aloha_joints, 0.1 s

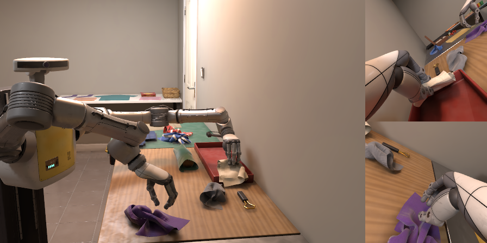R joints 111 57 -106 112 -116 51 -91, 612 -98 74, 8 8 -99, 99 8 8, 22, tips 15 31 135, 25 70 135, 7 70 135, -11 70 131. L joints 64 64 -50 59 142 -63 -70, 766 357 80, 22 -45 -86, -37 78 -50, 0, tips 16 -37 134, 25 -52 135, 9 -54 137, -11 -51 132. Torso joints 553. Base. Camera 990 -1066 571, -30 93 -21, 95 31 1
[1.121, 1.114, -0.870, 1.036, 2.479, -1.103, -1.223, 0.00, 0.016, -0.037, 0.134, 0.025, -0.052, 0.135, 0.009, -0.054, 0.137, -0.011, -0.051, 0.132, 1.936, 0.992, -1.846, 1.948, -2.021, 0.892, -1.584, 0.21, 0.015, 0.031, 0.135, 0.025, 0.070, 0.135, 0.007, 0.070, 0.135, -0.011, 0.070, 0.131, 0.553, 0.000, 0.000, 0.000]

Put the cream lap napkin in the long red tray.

[1.113, 1.117, -0.864, 1.031, 2.481, -1.110, -1.231, 0.00, 0.020, -0.069, 0.121, 0.020, -0.035, 0.127, 0.005, -0.042, 0.130, -0.011, -0.051, 0.132, 1.937, 0.992, -1.846, 1.948, -2.021, 0.892, -1.585, 0.22, 0.015, 0.031, 0.135, 0.025, 0.070, 0.135, 0.007, 0.069, 0.135, -0.011, 0.070, 0.131, 0.553, 0.000, 0.000, 0.000]
